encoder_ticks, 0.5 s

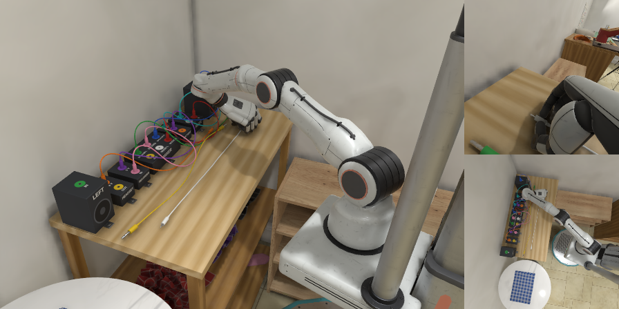R joints 17 67 46 -74 104 125, 691 -389 838, 16 -39 -91, -91 -41 2, 0, tips 25 51 154, 26 82 157, 9 61 105, -14 57 94, -30 56 84. Torso joints 503. Base. Camera -112 773 1620, 50 -67 -55, -80 -60 1
2242,2815,2572,1204,3231,3466,0,25,51,154,26,82,157,9,61,105,-14,57,94,-30,56,84,503,0,0,2048

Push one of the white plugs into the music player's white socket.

2242,2817,2572,1203,3233,3465,0,26,67,146,29,64,147,9,61,100,-14,57,90,-30,56,80,503,0,0,2048
